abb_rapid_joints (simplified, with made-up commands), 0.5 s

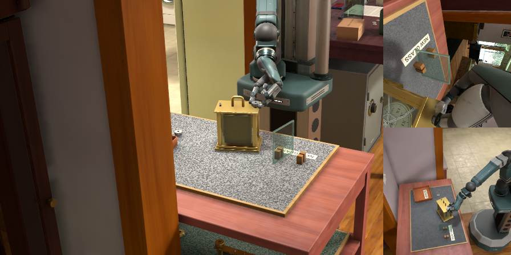R joints -31 8 109 8 -68, 578 287 158, 74 -20 -64, 18 98 -10, 10, tips 16 29 124, 15 63 125, 6 45 63. Torso joints 479. Base. Camera 2008 1218 897, -69 -58 -43, -62 78 -5
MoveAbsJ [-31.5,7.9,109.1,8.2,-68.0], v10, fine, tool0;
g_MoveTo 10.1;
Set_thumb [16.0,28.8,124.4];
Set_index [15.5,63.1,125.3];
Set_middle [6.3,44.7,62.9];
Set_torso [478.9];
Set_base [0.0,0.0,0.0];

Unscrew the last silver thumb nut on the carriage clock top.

MoveAbsJ [-31.5,8.0,109.0,8.3,-68.0], v10, fine, tool0;
g_MoveTo 19.6;
Set_thumb [16.1,22.5,124.5];
Set_index [15.4,70.5,125.3];
Set_middle [6.3,44.5,69.5];
